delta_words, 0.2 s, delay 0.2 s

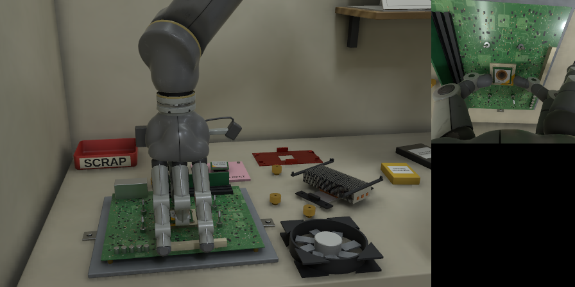R -60 361 667, 0 100 0, 13 0 -99, 40, tips 0 -33 158, 30 125 157, 0 30 160, -30 125 157. Base. Camera 398, 0 34 94, 100 0 0

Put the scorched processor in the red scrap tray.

R down 9 tipaway 0 close 1t500500500i500500500m500500500r500500499 B500500500
